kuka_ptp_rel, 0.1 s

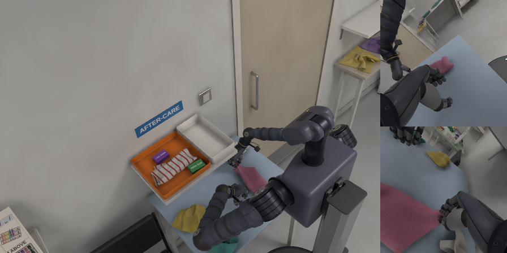R joints 46 17 -58 45 87 -55 -75, 581 -102 72, 0 0 -100, 17 99 0, 2, tips 17 40 123, 21 57 125, 4 56 124, -12 52 122, -27 55 110. L joints 34 43 -74 104 68 -43 -37, 371 74 113, 0 -2 -100, -8 100 -2, 45, tips 15 -17 124, 21 -77 125, 4 -77 125, -13 -78 122, -28 -80 109. Torso joints 880. Base. Camera -385 778 1763, 60 -37 -71, -63 -77 -13

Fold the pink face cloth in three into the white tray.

R: PTP_REL {A1 -0.48, A2 1.53, A3 -0.20, A4 3.08, A5 -0.51, A6 -0.09, A7 1.84}
R: GRIP(0.0)
L: PTP_REL {A1 -0.24, A2 0.33, A3 -0.06, A4 1.00, A5 -1.29, A6 0.43, A7 0.20}
L: GRIP(45.2)
